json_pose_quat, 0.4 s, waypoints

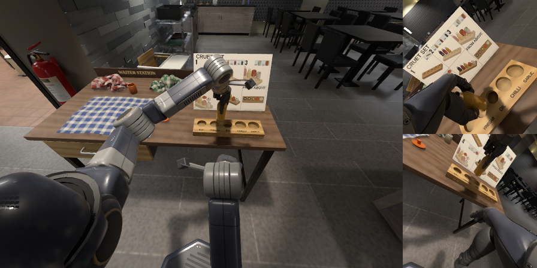R 359 50 854, 0 0 -100, 100 0 0, 96, tips 15 -12 123, 21 106 124, 4 106 125, -13 107 122, -28 104 102. L 644 122 939, 0 1 -100, -100 -3 0, 35, tips 15 -20 124, 24 -69 125, 6 -72 125, -10 -43 56, -22 -42 51. Base. Head 20 46. Camera 109 29 1324, 65 24 -72, 34 -94 0
{"right": {"position": [0.359, 0.050, 0.854], "rotation": [0.000, -0.707, -0.707, 0.002], "gripper": 0.096, "thumb": [0.015, -0.012, 0.123], "index": [0.021, 0.106, 0.124], "middle": [0.004, 0.106, 0.125], "ring": [-0.013, 0.107, 0.122], "little": [-0.028, 0.104, 0.102]}, "left": {"position": [0.644, 0.122, 0.939], "rotation": [0.002, -0.716, 0.698, 0.005], "gripper": 0.035, "thumb": [0.015, -0.020, 0.124], "index": [0.024, -0.069, 0.125], "middle": [0.006, -0.072, 0.125], "ring": [-0.010, -0.043, 0.056], "little": [-0.022, -0.042, 0.051]}, "base": [0.000, 0.000, 0.000], "head": [0.352, 0.801]}

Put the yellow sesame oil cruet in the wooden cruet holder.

{"right": {"position": [0.359, 0.049, 0.854], "rotation": [0.000, -0.707, -0.707, 0.001]}, "left": {"position": [0.661, 0.083, 0.916], "rotation": [0.003, -0.711, 0.703, 0.000], "gripper": 0.021, "thumb": [0.017, -0.042, 0.119], "index": [0.022, -0.058, 0.123], "middle": [0.006, -0.063, 0.122], "little": [-0.021, -0.042, 0.051]}}
